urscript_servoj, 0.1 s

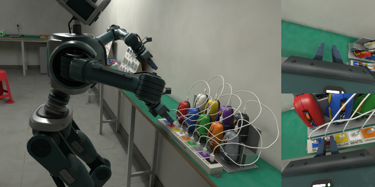R joints 86 36 -110 123 27 -68 92, 471 -73 858, 68 18 -71, 25 -97 0, 15. L joints 123 61 -107 140 65 -88 93, 426 240 1050, 69 18 -71, 25 -97 0, 26. Torso joints 348. Base. Camera 190 -1158 1307, 12 95 -28, 99 -10 7
servoj([1.4995, 0.6291, -1.9216, 2.1505, 0.4745, -1.1851, 1.6040]) # right
rq_move(221) # right
servoj([2.1489, 1.0623, -1.8626, 2.4450, 1.1269, -1.5331, 1.6299]) # left
rq_move(195) # left
set_torso([0.348])
set_base([0.000, 0.000, 0.0000])

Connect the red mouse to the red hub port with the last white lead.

servoj([1.4792, 0.6246, -1.9282, 2.1406, 0.4504, -1.1816, 1.6108]) # right
rq_move(255) # right
servoj([2.1482, 1.0614, -1.8629, 2.4436, 1.1264, -1.5325, 1.6296]) # left
set_base([0.000, 0.000, 0.0003])
